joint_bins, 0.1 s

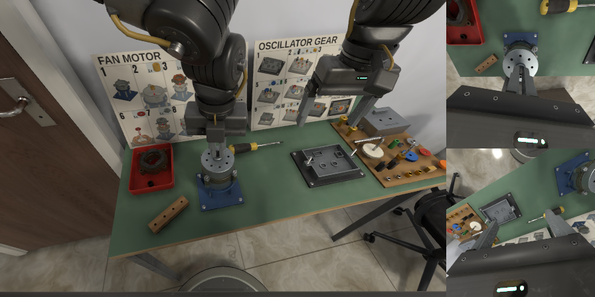R joints 141 31 -114 122 -71 39 -2, 421 -215 251, 0 0 -100, 0 100 0, 98. L joints 132 2 -109 115 -56 31 24, 398 12 178, 0 0 -100, -3 -100 0, 7. Torso joints 618. Base. Head 0 50. Camera 128 0 509, 64 0 -77, 0 -100 0

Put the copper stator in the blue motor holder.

128 128 128 128 128 128 128 227 127 128 128 128 128 127 128 0 128 128 128 128 128 128
